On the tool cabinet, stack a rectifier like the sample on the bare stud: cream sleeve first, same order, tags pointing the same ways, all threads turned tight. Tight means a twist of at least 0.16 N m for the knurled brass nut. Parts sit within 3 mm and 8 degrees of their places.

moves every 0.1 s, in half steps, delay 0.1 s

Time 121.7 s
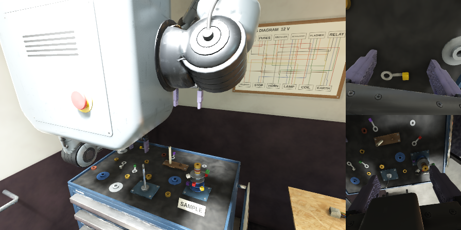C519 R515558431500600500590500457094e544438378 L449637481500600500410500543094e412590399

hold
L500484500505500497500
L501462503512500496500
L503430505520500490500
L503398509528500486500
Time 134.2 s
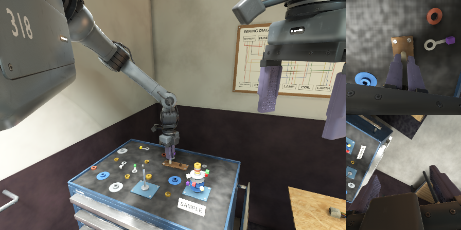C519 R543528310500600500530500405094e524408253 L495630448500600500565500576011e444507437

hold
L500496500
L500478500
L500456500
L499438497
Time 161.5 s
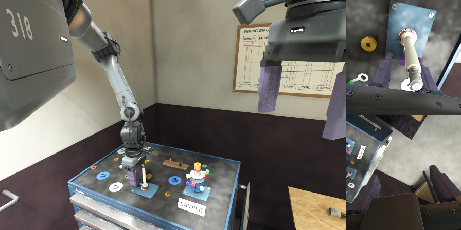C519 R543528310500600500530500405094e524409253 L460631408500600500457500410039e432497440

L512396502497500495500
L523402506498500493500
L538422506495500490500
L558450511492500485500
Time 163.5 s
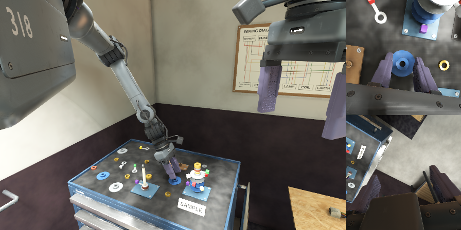C519 R543529310500600500530500405094e524408253 L501633416540590481457500410039e440502439

L500522500
hold
L500502500
hold
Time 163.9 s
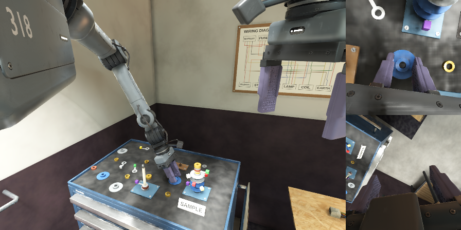C519 R543528310500600500530500405094e524408253 L501636416540590481457500410035e442505438

hold
hold
hold
L500500500500500500465
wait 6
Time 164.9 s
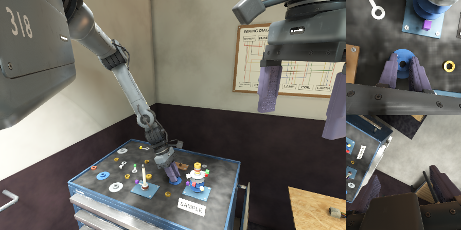C519 R543528310500600500530500405094e524408253 L501636416540590481457500410024e442505437

hold
L498490499500498500500
L493468496
L478442491500494500500
L457420484500488500500
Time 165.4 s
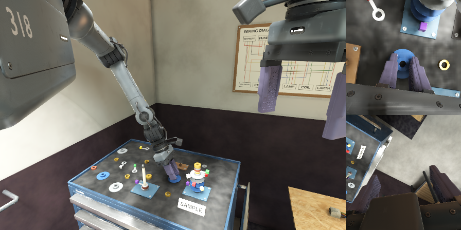C519 R543528310500600500530500405094e524408253 L500632415540590482458500409024e440503438

L441408476500484500500
L433404474500482500500
L434412472498482499500
L437428473498482499500
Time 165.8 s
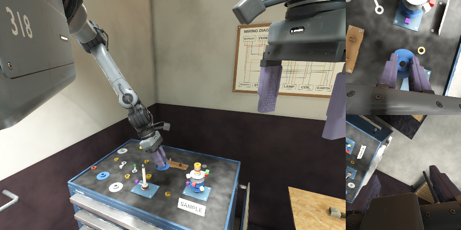C519 R543528310500600500530500405094e524408253 L487611410542590487470501405024e422488440

L439450473500484500500
L439476473500484500500
L450498479498486499500
L466510487500490500500
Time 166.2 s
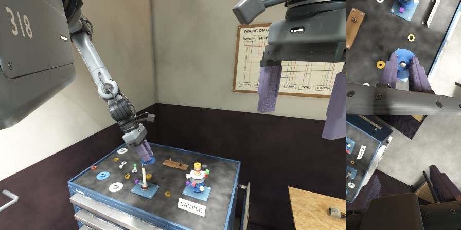C519 R543529310500600500530500405094e524408253 L474602404543590492482500402024e409478438

L484510492
L495506496
L497502501
hold
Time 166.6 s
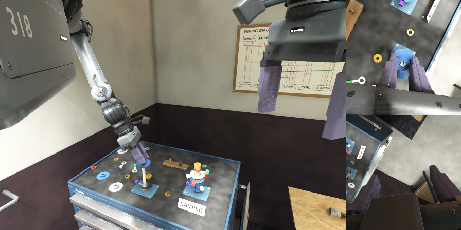C519 R543528310500600500530500405094e524408253 L471604403543590494485500401024e409479438

hold
L503510499500500513500
L503518499503500524500
L504520499504502525500
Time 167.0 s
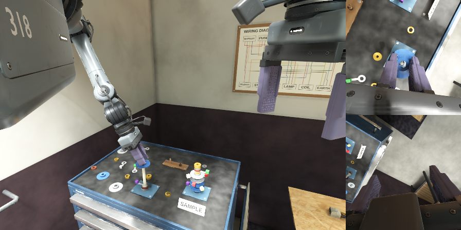C519 R543529310500600500530500405094e524408253 L471606403538592494485500401024e410479438

L503518499503504522500
L503516499502512513500
L503510499501520504500
L498506499500528500500
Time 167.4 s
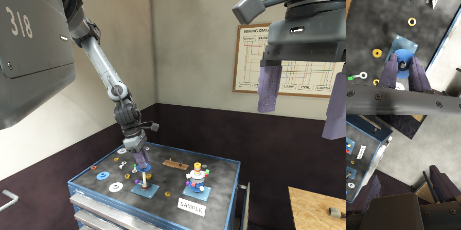C519 R543528310500600500530500405094e524408253 L471609403525597494479500402024e415483440

L495502503501534498500
L491500501500536500500
L491500501498536499500
L493502502496534494500
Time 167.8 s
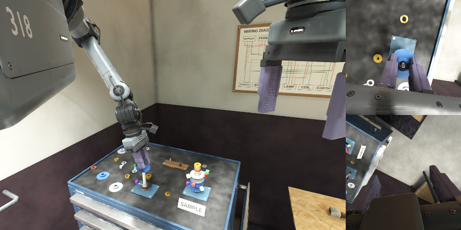C519 R543528310500600500530500405094e524408253 L470610403523596488455500411024e415483440

L494504500494532487500
L496506501489524484500
L498506499484516480500
L500502500488508485500
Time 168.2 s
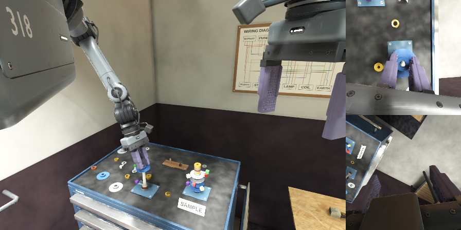C519 R543529310500600500530500405094e524408253 L470611403530592475437500422024e414482439

hold
hold
hold
L501520498
L503542499
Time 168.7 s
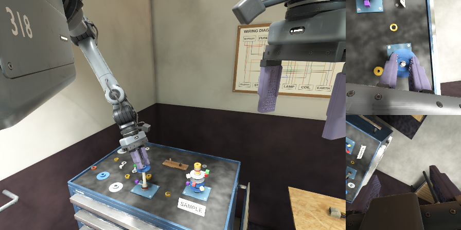C519 R543528310500600500530500405094e524408253 L470611403533590471435500424024e413482439

L503556499
L500560500
L500558500e544542502
L500548500
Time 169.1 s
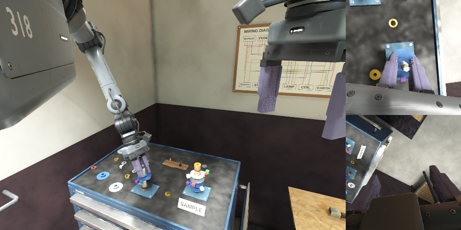C519 R543528310500600500530500405094e524408253 L470622402533590471435500424024e420490440

L502532501
L498520499
hold
L500502500
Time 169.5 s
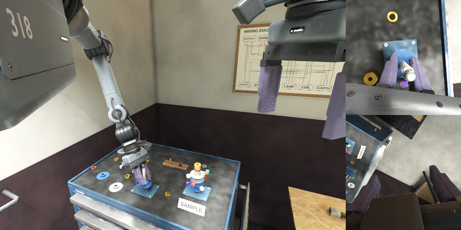C519 R543528310500600500530500405094e524408253 L470630402533590471435500424024e426496440

hold
L500500500
L500500500500500500511
hold
L500500500
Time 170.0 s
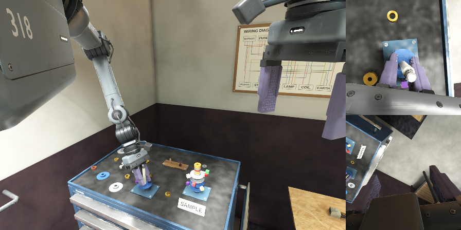C519 R543528310500600500530500405094e524408253 L470630402533590472435500424024e426496440

hold
hold
hold
L500496500
L500476500
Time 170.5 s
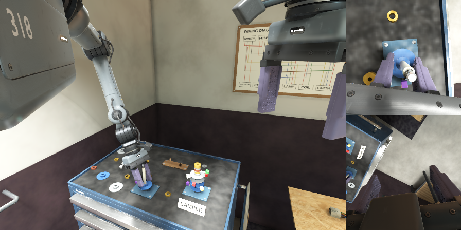C519 R543528310500600500530500405094e524408253 L470630402533590471435500424035e426496440

L500450500
L499420502
L502400501
L507406498
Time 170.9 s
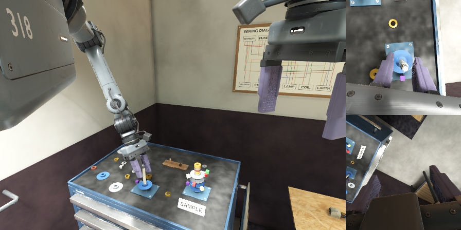C519 R543528310500600500530500405094e524408253 L470617402533590472435500424035e419488440

L515430494
L529468489
L545506485
L563542477
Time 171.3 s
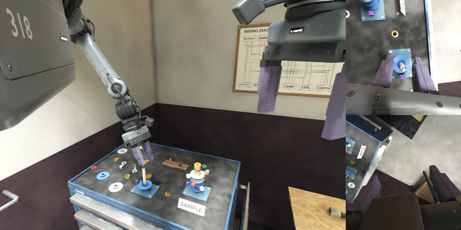C519 R543529310500600500530500405094e524408253 L475605401533590472435500424035e410479438

L571566475
L565568475
L551560481e572554499
L535562490e563544496
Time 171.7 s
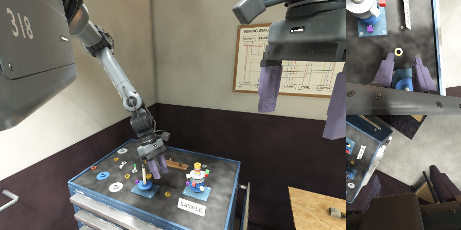C519 R543528310500600500530500405094e524408253 L489618396533590471435499424035e427492441

L525562494
L513550494
L506532496
L503514499
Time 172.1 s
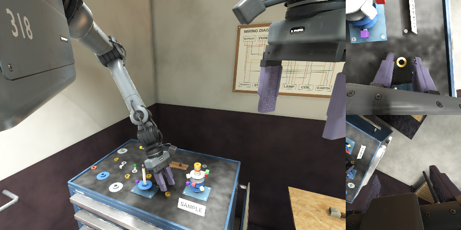C519 R543528310500600500530500405094e524408253 L493630394533590471435500424035e438502439

hold
hold
hold
L500516500500500500496
L499530502
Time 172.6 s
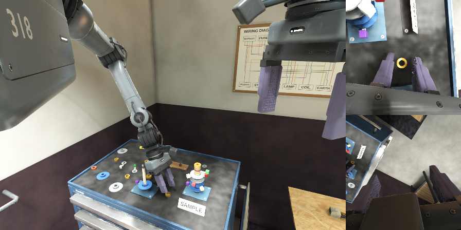C519 R543528310500600500530500405094e524408253 L494631394533590472435500424035e439503438

L500530500
L500522500
L500512500
hold
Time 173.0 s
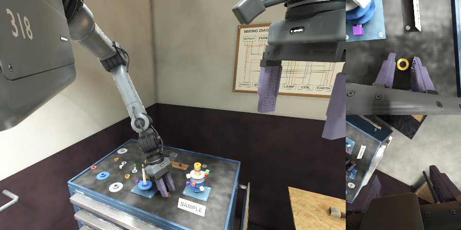C519 R543528310500600500530500405094e524408253 L494637394533590471435500424031e442508437

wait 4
L500500500500500500469
hold
hold
hold
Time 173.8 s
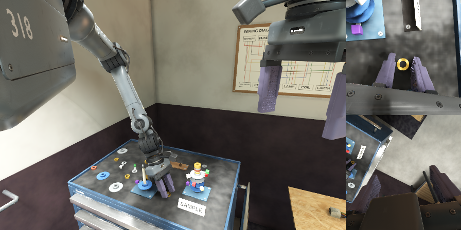C519 R543528310500600500530500405094e524409253 L494637394533590472435500424031e442508437

hold
hold
L500486500
L497464501
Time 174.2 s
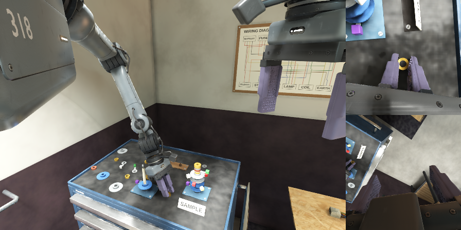C519 R543528310500600500530500405094e524409253 L494637394533590471435500424020e442508437

L492442504
L485426506
L478422510500502500500
L468430513
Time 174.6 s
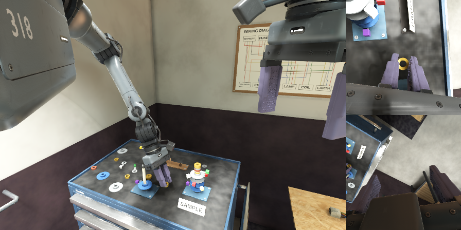C519 R543528310500600500530500405094e524409253 L491623395533590472435500424020e435499440

L453434516500502500500
L436428521500504500500
L430434525
L437456523498502499500
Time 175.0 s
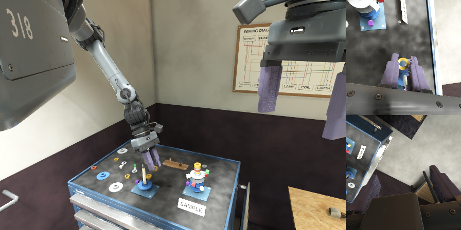C519 R543528310500600500530500405094e524409253 L480607399533590472434501425020e419486440

L453482516498502499500
L470502509
L484510505
L493508502
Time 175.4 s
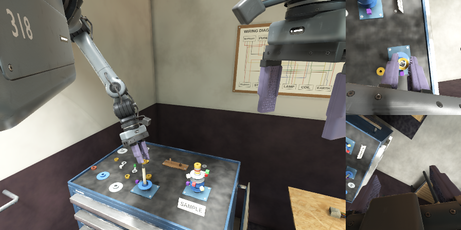C519 R543529310500600500530500405094e524409253 L470604402533590471433500426020e409478438

hold
hold
hold
L502508501508502509500
L503516499515500518500
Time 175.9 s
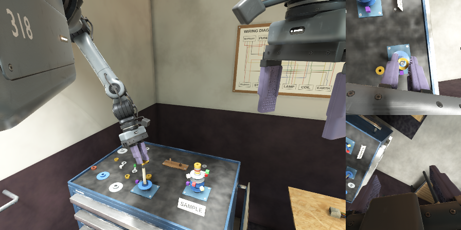C519 R543528310500600500530500405094e524408253 L470605402533590471433500426020e409478438

L505520497517498518500
L503520499516496516500
L503516499509488511500
L502510501503480505500
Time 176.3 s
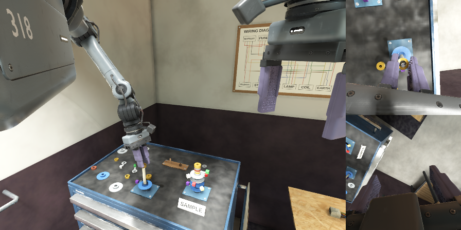C519 R543528310500600500530500405094e524408253 L470609402521596482434500425020e415483440

L499506502500472500500
L495502503501466498500
L492502504500462500500
L492502506498464499500
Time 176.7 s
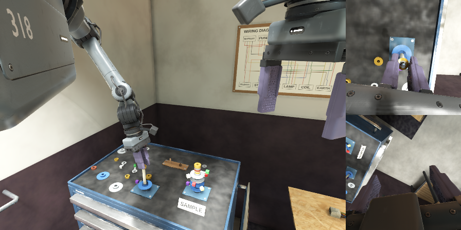C519 R543528310500600500530500405094e524408253 L470610403522597487450500413020e416484440

L494502504498466493500
L494504504496468486500
L497506501494476479500
L500504500496484475500
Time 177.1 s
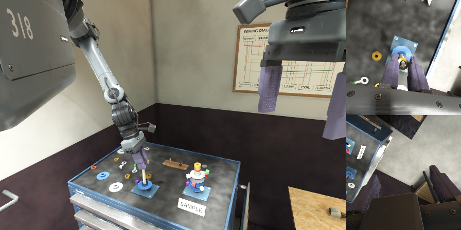C519 R543528310500600500530500405094e524409253 L470611403531595491475500403020e414483439

L500502500497492482500
hold
hold
hold
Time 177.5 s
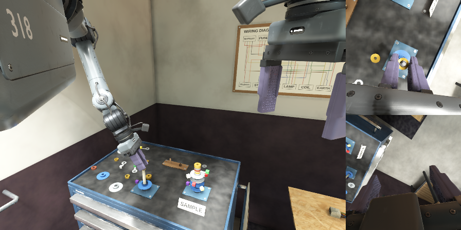C519 R543528310500600500530500405094e524409253 L470611403543590492482500402020e413484439

L502516501
L503536499
L503550499
L500556500
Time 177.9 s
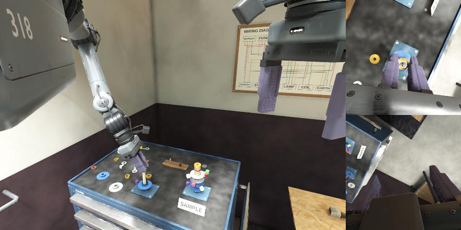C519 R543528310500600500530500405094e524409253 L470615403543590492482500402020e416487439

L498552499
L498542499
L500528500
L500518500
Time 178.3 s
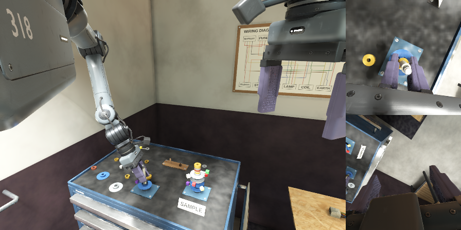C519 R543528310500600500530500405094e524408253 L470626403543590492482500402020e423496439

hold
hold
hold
L500500500500500500510
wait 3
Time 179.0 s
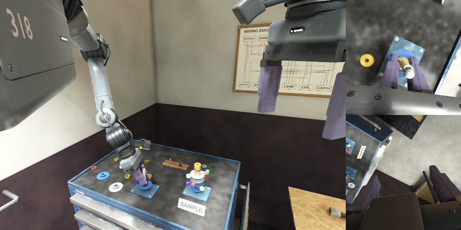C519 R543528310500600500530500405094e524409253 L470629403543590492482500402020e424498439

hold
hold
L500496500
L500476500
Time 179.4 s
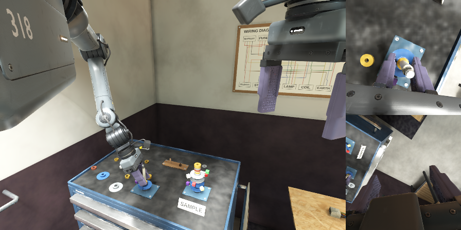C519 R543528310500600500530500405094e524409253 L470629403543590492482500402030e424498439

L501452503
L499422502
L499404502
L499412508
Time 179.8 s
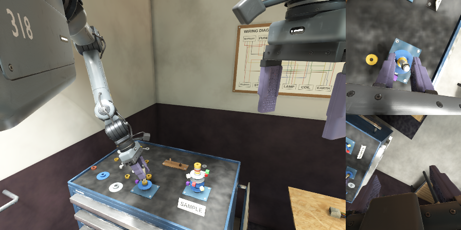C519 R543528310500600500530500405094e524409253 L470618403543590492482500402030e418489439

L497436516501500503500
L492472537502500507500
L486502563501502511500
L480524592502502513500
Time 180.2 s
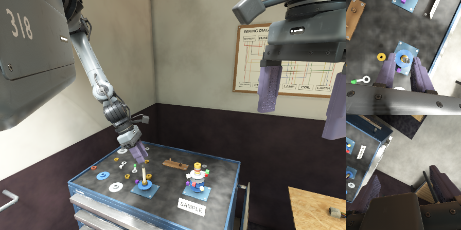C519 R543529310500600500530500405094e524409253 L469604408541591493482501402030e408477437

L475538612503500516500
L474542618503502518500
L474542618503502518500
L473542620504500518500
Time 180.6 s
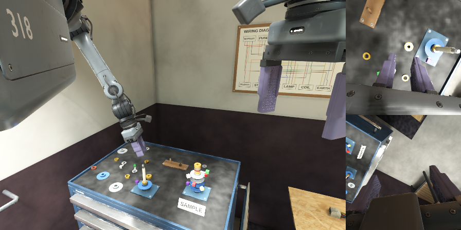C519 R543528310500600500530500405094e524409253 L464612430530595494481500402030e409477438

L473542620504500518500
L473540620504502518500
L473540620504502518500
L472540617504502518500e563554506
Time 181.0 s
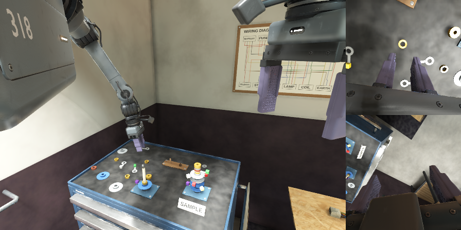C519 R543528310500600500530500405094e524408253 L458621457517598496480499402030e417485440

L473540613505502516500e571558501
L480532603506502515500
L479530582504500512500
L486520556503500509500
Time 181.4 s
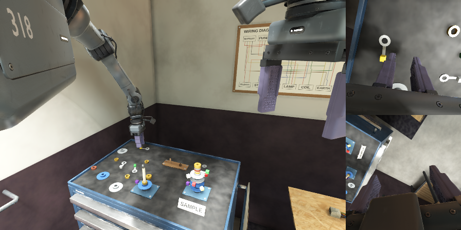C519 R543528310500600500530500405094e524408253 L452629481504600498479499402030e431498440

L491512535
L496506518
hold
L499500502502500501500
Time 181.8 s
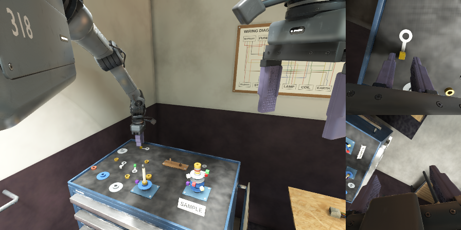C519 R543528310500600500530500405094e524408253 L450632490500600499479499402030e438506437

hold
L500502500502500501491
L502514501
L501528503
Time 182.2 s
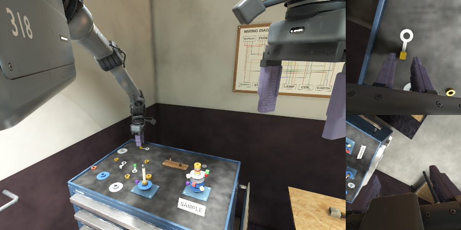C519 R543529310500600500530500405094e524408253 L450632490500600500479500402030e438506437

L502530501
L502522501500498500500
L501510503
L500504500
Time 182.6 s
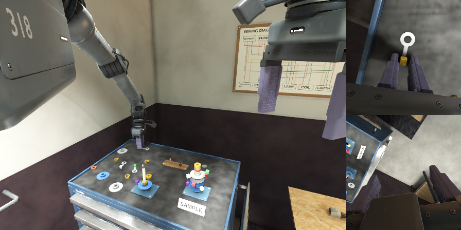C519 R543528310500600500530500405094e524408253 L450638490500600500479500402021e442514434

hold
hold
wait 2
L499500502500500500479
hold
